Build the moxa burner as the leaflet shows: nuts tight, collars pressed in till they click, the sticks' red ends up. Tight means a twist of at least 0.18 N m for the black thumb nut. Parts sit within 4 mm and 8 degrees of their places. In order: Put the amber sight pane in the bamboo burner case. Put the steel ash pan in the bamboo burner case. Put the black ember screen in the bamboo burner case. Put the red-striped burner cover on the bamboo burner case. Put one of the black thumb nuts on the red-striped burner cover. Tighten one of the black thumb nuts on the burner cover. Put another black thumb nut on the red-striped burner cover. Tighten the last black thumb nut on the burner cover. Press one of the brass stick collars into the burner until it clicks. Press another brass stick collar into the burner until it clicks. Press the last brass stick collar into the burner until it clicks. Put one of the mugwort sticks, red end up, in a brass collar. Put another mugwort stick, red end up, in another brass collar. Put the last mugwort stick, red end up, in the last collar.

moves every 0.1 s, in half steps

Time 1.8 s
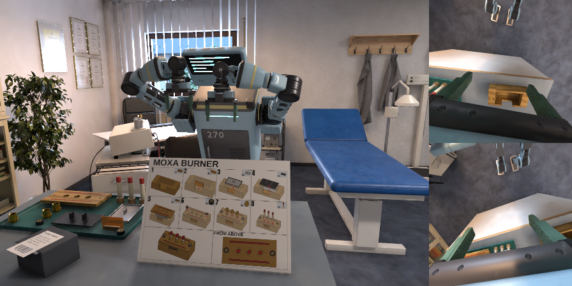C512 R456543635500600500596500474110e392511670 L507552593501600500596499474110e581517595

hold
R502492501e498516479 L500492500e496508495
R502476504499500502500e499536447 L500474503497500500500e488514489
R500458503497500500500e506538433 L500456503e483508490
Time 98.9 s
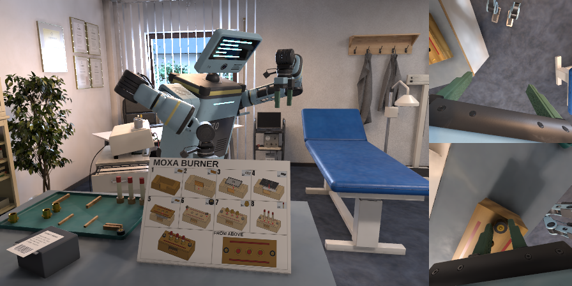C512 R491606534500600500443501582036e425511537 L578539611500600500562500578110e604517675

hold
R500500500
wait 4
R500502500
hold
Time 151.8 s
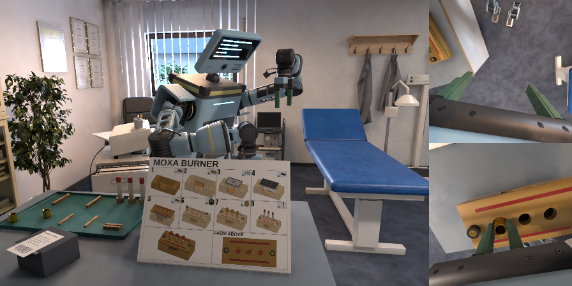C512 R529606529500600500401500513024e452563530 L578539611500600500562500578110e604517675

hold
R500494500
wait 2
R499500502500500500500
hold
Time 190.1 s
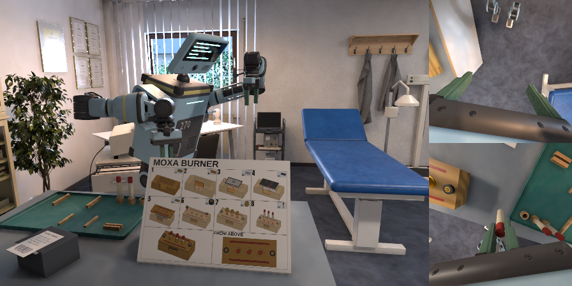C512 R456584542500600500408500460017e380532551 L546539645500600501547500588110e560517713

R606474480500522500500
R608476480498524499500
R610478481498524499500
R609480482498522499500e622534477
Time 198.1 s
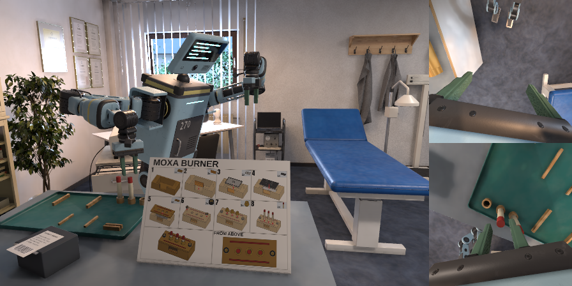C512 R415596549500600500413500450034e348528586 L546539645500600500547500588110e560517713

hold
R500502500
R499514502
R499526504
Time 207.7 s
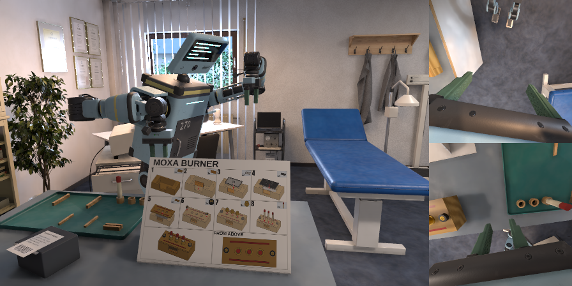C512 R443585544501600499400501509034e367532561 L546539645500600500547500588110e560517713

R394512520e422478592
R396514518e431482596
R397520520e438488600
R400528519500500503500e446492599
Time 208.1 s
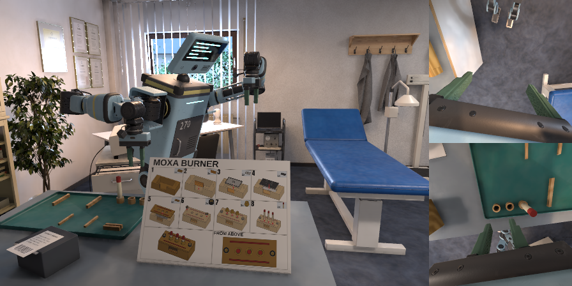C512 R420588548501600500400501509034e350528582 L546539645500600500547500588110e560517713

R406532518e458494593
R426532513e473498572
R451530509
R478518504
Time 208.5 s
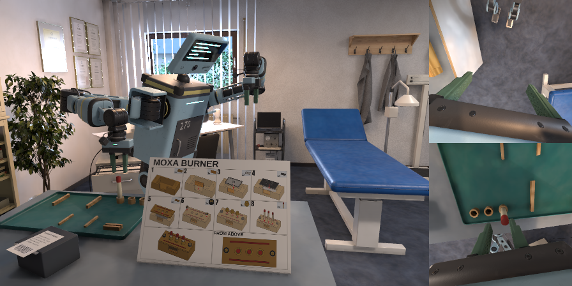C512 R404596551500600500400500509034e344527598 L546539645500600500547500588110e560518713

R493504500500500500500
hold
R500500500
R500502500
R498514503
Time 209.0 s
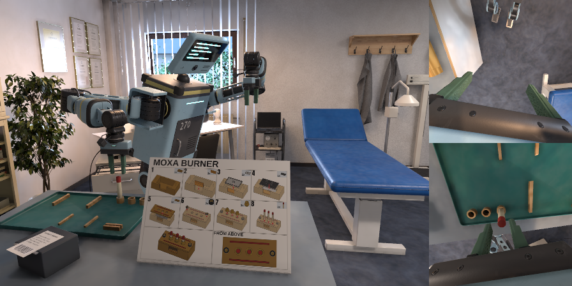C512 R403596551500600500400500509034e344527599 L546539645500600500547500588110e560517713

R498526506
R498530503
R499528502
R499526502
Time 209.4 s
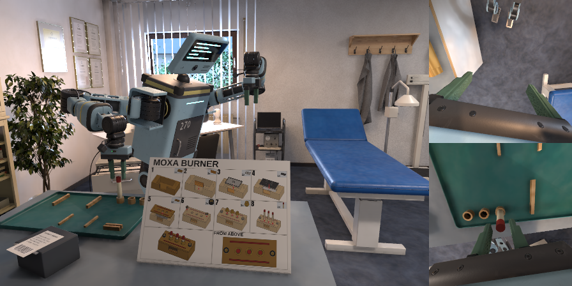C512 R402602552500600500400500509034e344528598 L546539645500600500547500588110e560517713

R500524500e498512496
R500516500
hold
R500500500
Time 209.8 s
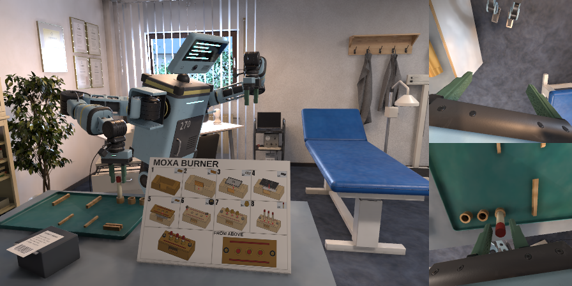C512 R402606552500600500400500509034e344529597 L546539645500600500547500588110e560517713

hold
R500500500500500500477
hold
hold
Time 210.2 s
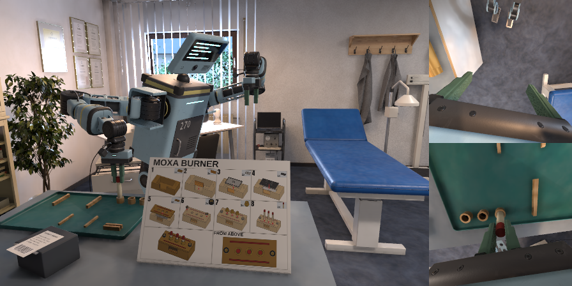C512 R402606552500600500400500509017e344529597 L546539645500600500547500588110e560517713

hold
hold
R500500500500500500494
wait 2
R500478500
R503458500
R514454498
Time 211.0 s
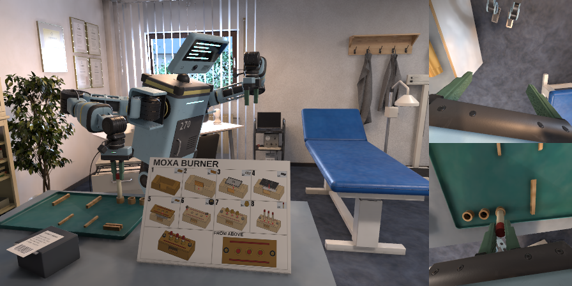C512 R402601552500600500400500509017e343528598 L546539645500600500547500588110e560517713

R532456493
R562460486e520504441
R587464482e534510411
R600466478e548510399
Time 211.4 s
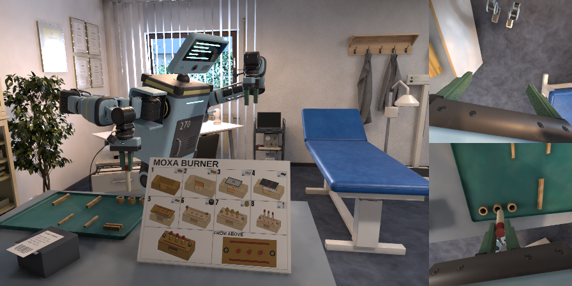C512 R415592549500600500400500509017e348528587 L546539645500600500547500588110e560517713

R604466479e560510396
R604470479e568516399
R604470479e577520403
R604472479e584524410
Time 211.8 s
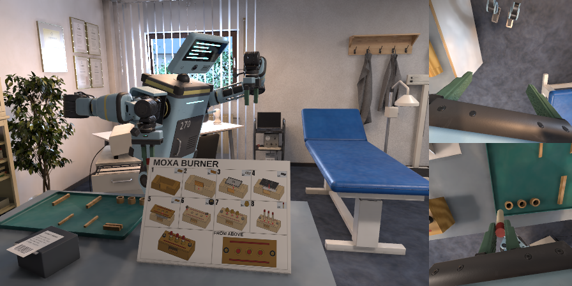C512 R438585545499600500400500509017e363531564 L546539645500600500547500588110e560517713

R606472480
R606476480
R606478480
R607480478
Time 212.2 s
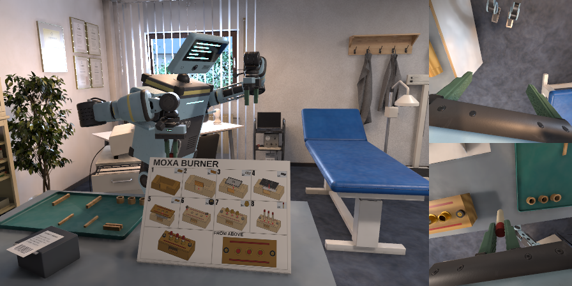C512 R461579541500600500400500509017e386537548 L546539645500600501547500588110e560517713

R607482478
R607484478
R607488478e606512476
R607496478
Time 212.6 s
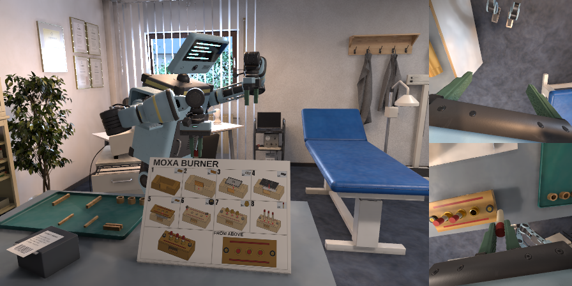C512 R485575536499600501400499509017e411542540 L546539645500600501547499588110e560517713

R601502479
R582510482
R557512487
R527508493
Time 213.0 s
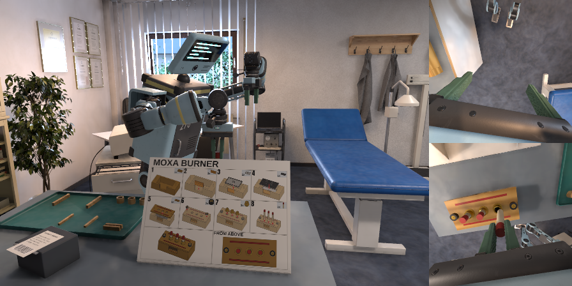C512 R503577533499600500400499509017e429544539 L546539645500600501547500588110e560517713

R507502497
hold
hold
hold
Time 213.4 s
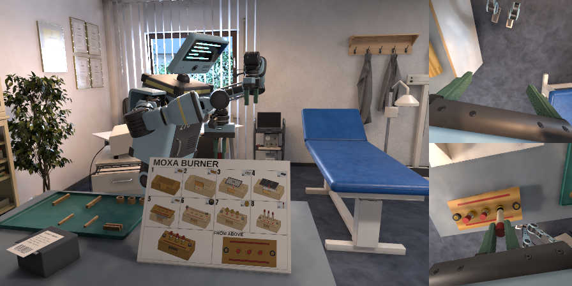C512 R504577533500600500400500509017e430544540 L546539645500600500547500588110e560517713

R500504500
R498508499
R498510499
R498510499
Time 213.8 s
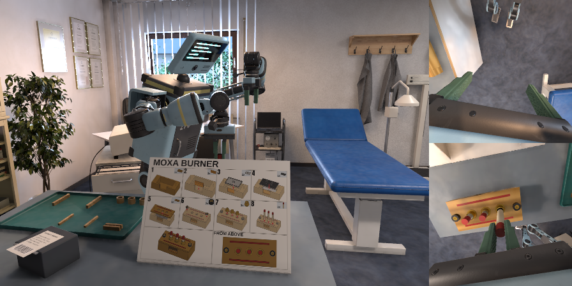C512 R504578532500600500400500509017e430544539 L546539645500600500547500588110e560517713

R500512500
R500512500
R500512500
R500510500498500499500
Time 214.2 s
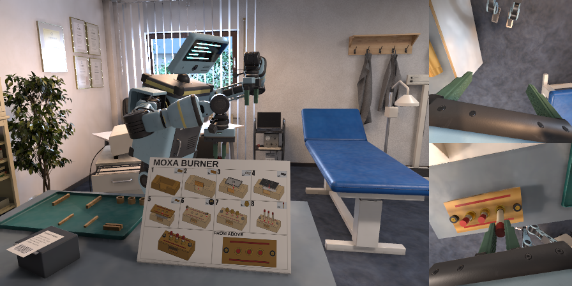C512 R504581532500600500400500509017e429545540 L546539645500600500547500588110e560517713

R500508500
R500506500
R500506500
R500506500
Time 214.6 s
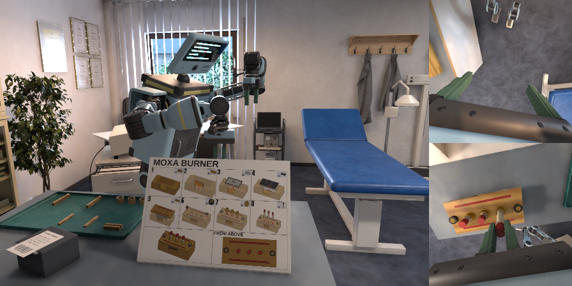C512 R504583532500600499400500509017e429546540 L546539645500600500547500588110e560517713

hold
hold
hold
R500514500
R500528500
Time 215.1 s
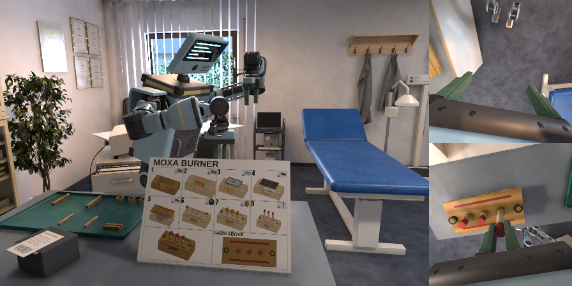C512 R504584532500600499400500509017e429546540 L546539645500600500547500588110e560517713

R500536500
R500536500
R500536500
R500534500
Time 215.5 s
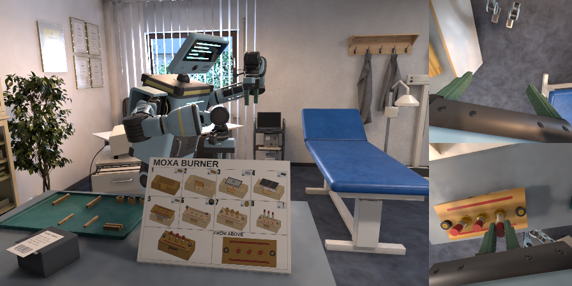C512 R504592532500600499400500509017e428549540 L546539645500600500547500588110e560517713

R500530500
R500524500
R498518499
R498512499
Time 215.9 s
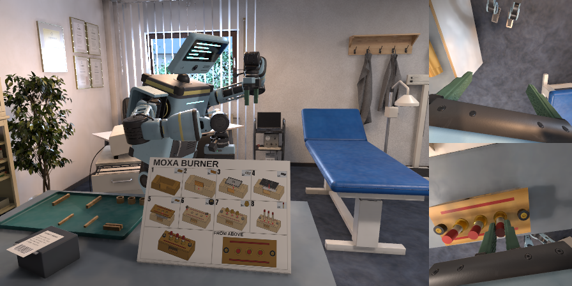C512 R504597532500600499400500509017e427550540 L546539645500600500547500588110e560517713

hold
hold
hold
R502500501500500500515
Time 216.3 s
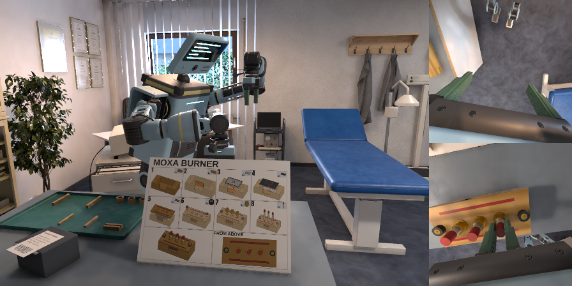C512 R504598532500600499400500509018e427551540 L546539645500600500547500588110e560517713

hold
R500500500
hold
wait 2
R500480500
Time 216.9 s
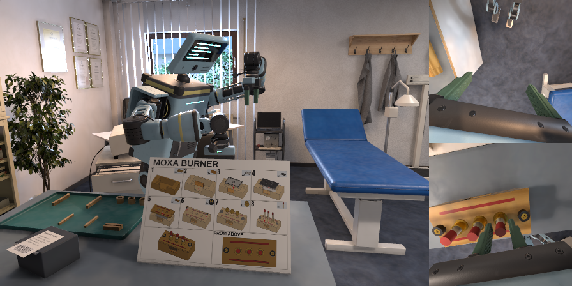C512 R504598532500600499400500509032e427551540 L546539645500600500547500588110e560517713

R500458500
R499442502
R496436502500500500523
R485426504
